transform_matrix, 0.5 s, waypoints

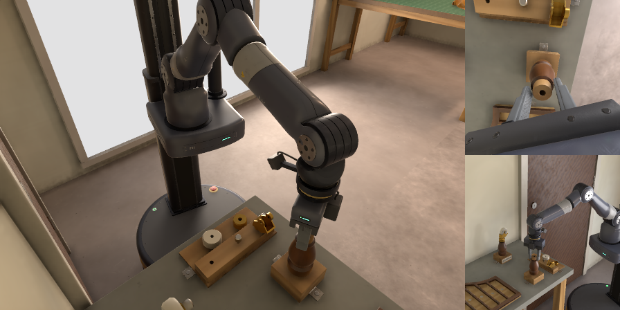R 673 32 153, 0 1 -100, -61 80 1, 39. Base. Camera 951 -252 644, -71 33 -62, 43 90 -1
matrix: -0.795 -0.606 -0.005 0.673 -0.606 0.795 0.008 0.032 -0.001 0.009 -1.000 0.153; gripper: 0.039
base: 0.000 0.000 0.000

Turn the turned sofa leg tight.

matrix: 0.276 -0.961 -0.010 0.673 -0.961 -0.276 0.002 0.031 -0.005 0.009 -1.000 0.153
